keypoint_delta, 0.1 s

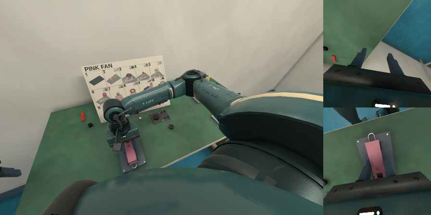R -137 461 209, 7 98 -16, -91 0 -41, 32. L -482 390 75, -24 94 23, -74 -2 -67, 60. Base. Camera 502, 0 71 71, 100 0 0

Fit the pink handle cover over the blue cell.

R500499499516500509484500494 L500500500 B500500500
